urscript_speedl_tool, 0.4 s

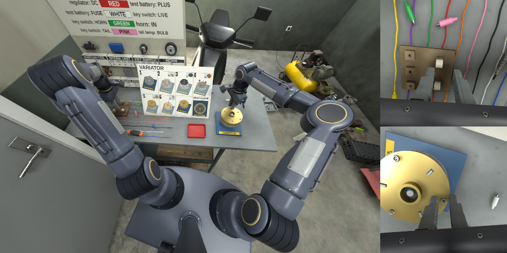R 240 565 482, 0 100 0, -28 0 96, 16. L -433 584 511, 0 100 0, 2 0 -100, 28. Base. Head 17 59. Camera 676, 0 85 52, 100 0 0

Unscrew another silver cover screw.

speedl(in_tool([0.001, 0.001, 0.000, 0.01, -0.01, 2.24]), a=5) # right
rq_move(217) # right
speedl(in_tool([0.000, 0.000, 0.000, 0.00, 0.00, 0.00]), a=5) # left
rq_move(189) # left
set_base([0.000, 0.000, 0.000])
set_head([0.00, 0.00])
